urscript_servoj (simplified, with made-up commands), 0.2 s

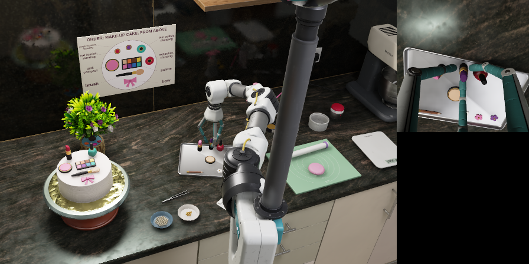R joints 88 113 -123 48 -65 65 -49, 35 -870 973, 0 1 -100, -93 37 0, 29, tips 0 -21 199, 18 11 199, -18 10 199. Torso joints 532. Base. Camera 244 844 2395, -7 -78 -62, -100 5 5
servoj([1.5438, 1.9788, -2.1539, 0.8464, -1.1300, 1.1339, -0.8588])
rq_move(213)
set_thumb([0.000, -0.021, 0.199])
set_index([0.018, 0.011, 0.199])
set_middle([-0.018, 0.010, 0.199])
set_torso([0.532])
set_base([0.000, 0.000, 0.0000])

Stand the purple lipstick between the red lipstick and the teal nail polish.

rq_move(231)
set_thumb([0.000, -0.014, 0.199])
set_index([0.011, 0.006, 0.199])
set_middle([-0.014, 0.008, 0.199])
set_base([0.000, 0.000, -0.0001])
